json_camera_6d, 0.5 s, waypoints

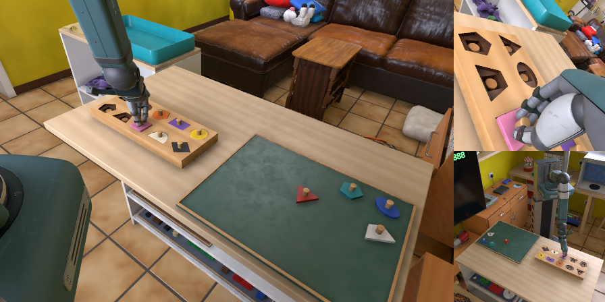R -263 -95 874, -10 76 64, 10 -64 77, 9, tips 15 34 124, 24 57 125, 7 59 125. Base. Camera 559, 5 -77 -64
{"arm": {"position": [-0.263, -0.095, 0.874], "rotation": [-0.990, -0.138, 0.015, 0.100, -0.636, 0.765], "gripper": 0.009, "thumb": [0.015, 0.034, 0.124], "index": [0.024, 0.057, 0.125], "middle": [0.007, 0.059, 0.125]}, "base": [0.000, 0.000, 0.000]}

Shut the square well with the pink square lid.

{"arm": {"position": [-0.264, -0.089, 0.879], "rotation": [-0.990, -0.138, 0.015, 0.100, -0.636, 0.765], "gripper": 0.000, "thumb": [0.016, 0.036, 0.123], "index": [0.023, 0.055, 0.125], "middle": [0.007, 0.057, 0.125]}, "base": [0.000, 0.000, 0.000]}
